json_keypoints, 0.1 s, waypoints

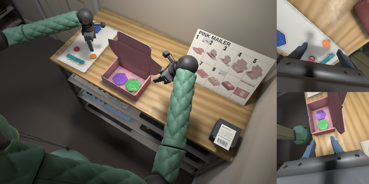R 741 -411 228, -3 57 -82, 100 -2 -6, 50. L 809 96 113, 0 0 -100, -86 -51 0, 99. Base. Camera 216 -646 1095, 40 28 -87, 54 -84 -2
{"right": {"points": [745.5, -479.6, 325.9, 706.6, -410.0, 229.7, 776.1, -411.3, 225.9]}, "left": {"points": [809.1, 95.6, 233.1, 757.7, 65.5, 113.1, 859.6, 126.5, 113.0]}, "base": [0.0, 0.0, 0.000]}

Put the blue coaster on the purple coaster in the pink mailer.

{"right": {"points": [744.9, -478.9, 326.6, 706.0, -409.3, 230.4, 775.5, -410.6, 226.5]}, "left": {"points": [835.6, 119.9, 230.3, 783.9, 91.1, 110.0, 888.3, 149.1, 110.6]}}
